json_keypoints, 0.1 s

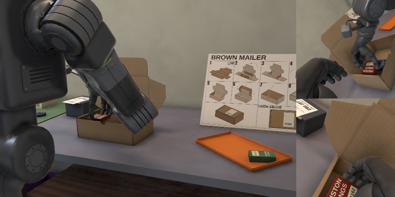R 454 126 75, -2 20 -98, 100 9 0, 57, tips 15 10 124, 21 82 125, 4 82 125, -13 82 121, -27 90 109. L 348 273 177, 29 -24 -93, -71 59 -38, 80, tips 14 1 124, 21 -94 125, 4 -94 125, -13 -94 122, -28 -96 107. Base. Camera -514 -748 427, 81 54 -22, 55 -84 -4
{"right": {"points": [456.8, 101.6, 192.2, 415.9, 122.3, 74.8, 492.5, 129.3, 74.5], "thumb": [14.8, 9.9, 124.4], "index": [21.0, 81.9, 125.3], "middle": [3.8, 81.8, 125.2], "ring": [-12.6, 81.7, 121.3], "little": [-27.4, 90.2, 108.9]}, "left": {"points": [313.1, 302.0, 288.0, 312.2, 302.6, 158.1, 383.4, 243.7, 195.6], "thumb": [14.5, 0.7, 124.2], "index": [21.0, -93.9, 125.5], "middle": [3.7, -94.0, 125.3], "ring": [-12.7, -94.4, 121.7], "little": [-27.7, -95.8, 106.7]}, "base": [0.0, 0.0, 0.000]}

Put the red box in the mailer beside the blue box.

{"right": {"points": [454.9, 100.9, 149.6, 421.5, 122.6, 32.1, 483.7, 128.3, 32.1], "thumb": [14.6, 25.1, 123.3], "index": [21.0, 75.1, 125.1], "middle": [3.9, 76.7, 124.4], "ring": [-12.3, 80.0, 121.8], "little": [-27.3, 90.3, 109.0]}, "left": {"points": [313.0, 301.5, 288.2, 312.2, 302.2, 158.3, 383.4, 243.3, 195.8], "thumb": [14.6, 0.6, 124.2], "index": [20.9, -94.1, 125.5], "middle": [3.7, -94.2, 125.3], "ring": [-12.6, -94.6, 121.7], "little": [-27.2, -95.7, 106.4]}}
